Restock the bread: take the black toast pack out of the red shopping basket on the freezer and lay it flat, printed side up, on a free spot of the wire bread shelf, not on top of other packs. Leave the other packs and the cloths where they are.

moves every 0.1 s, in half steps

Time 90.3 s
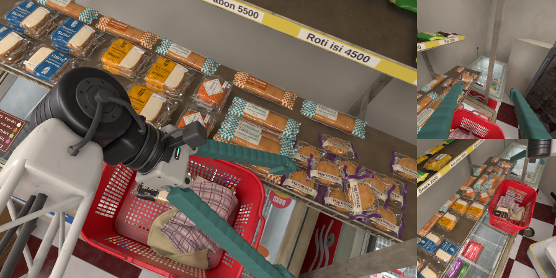C560 R555648293580559488485500401190e449580179

R500500500500500500495
R488504508511502502500
R467512520527506505487
R446520532545512512500
R433528545555516519481
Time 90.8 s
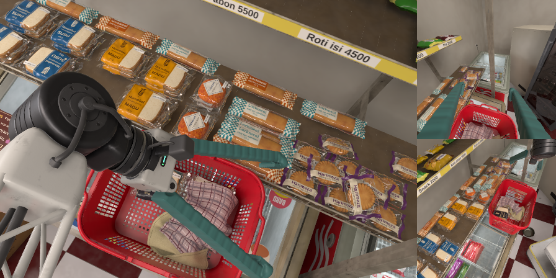C560 R546651299576565498478522405176e449580175

R424532550563518522500
R419534552566522525489
R419536552566524532500
R419540554564526537489
R419540552563528539500
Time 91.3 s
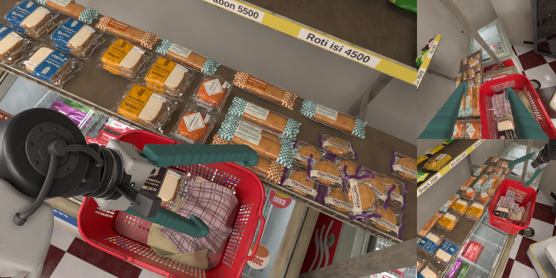C560 R525661313561576523448560440153e447581161

R419544552559530541500
R421546551558530543500
R423548551555530546500
R424548548553532547500
R424552550550532550500
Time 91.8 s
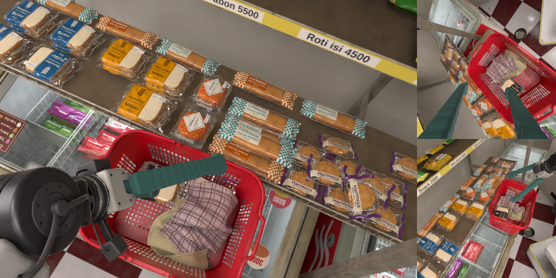C560 R504674326542578546414551492153e446582150

R429550546547530549500
R436544540541528545500
R448536533530522538500
R460528525523516530500
R476518515514510521500
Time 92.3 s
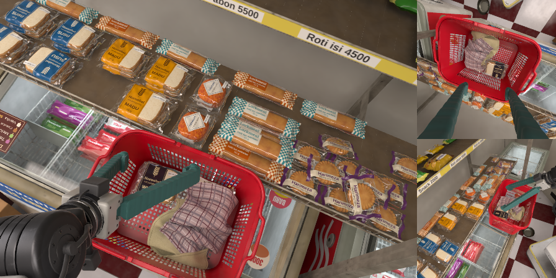C560 R490684335530573561405518524153e445582145

R489506506506502511500
hold
hold
R500506500500500500500
R499528503
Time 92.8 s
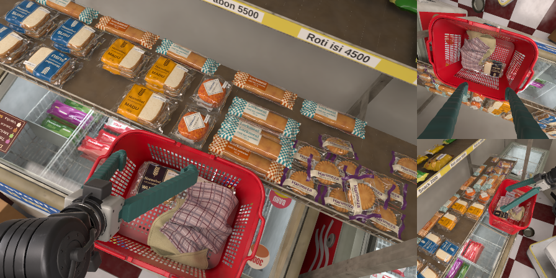C560 R489685335528573562404515525153e445582144

R498554507500502500497
R498576511
R498592511499502498495
R498600513499504498500
R496596514
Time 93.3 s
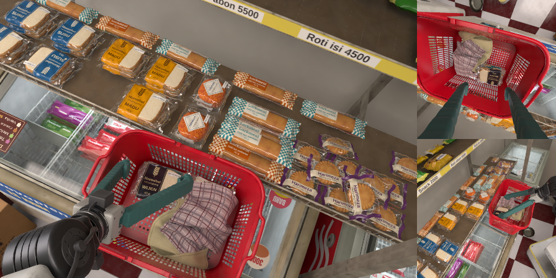C560 R489707339531573561405517528148e447581154

R499586509
R504574505
R505558502
R507548502
R506542500
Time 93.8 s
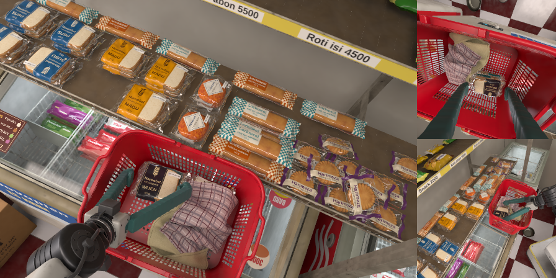C560 R490725340530573561405516527148e447580165

R505542502498502501495
R505538502
R504534501500500500500
R502520499
hold
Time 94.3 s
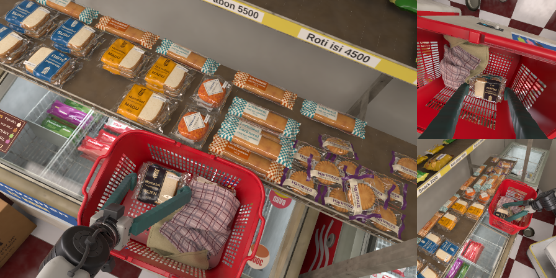C560 R491733340531573561405516528143e448580172

hold
R500500500
hold
hold
hold
